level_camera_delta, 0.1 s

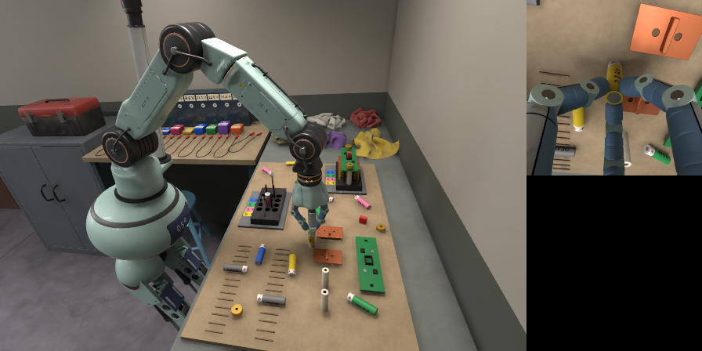R 81 527 614, 1 100 0, 85 -1 -53, 14, tips 0 -14 145, 12 7 145, -15 8 145. Base. Camera 1455, -5 50 87, 100 9 0

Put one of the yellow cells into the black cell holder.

R500500500500500500486t500505498i494497497m506497497
